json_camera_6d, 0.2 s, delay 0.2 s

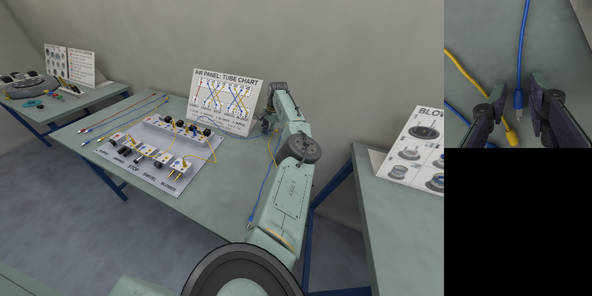R 254 -93 838, 4 67 75, -48 -64 60, 27. Base. Camera 1354, 0 -72 -69
{"arm": {"position": [0.254, -0.093, 0.838], "rotation": [-0.878, 0.378, -0.292, -0.476, -0.644, 0.599], "gripper": 0.027}, "base": [0.000, 0.000, 0.000]}

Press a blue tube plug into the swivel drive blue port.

{"arm": {"position": [0.254, -0.091, 0.839], "rotation": [-0.879, 0.377, -0.293, -0.476, -0.644, 0.599], "gripper": 0.000}, "base": [0.000, 0.000, 0.000]}
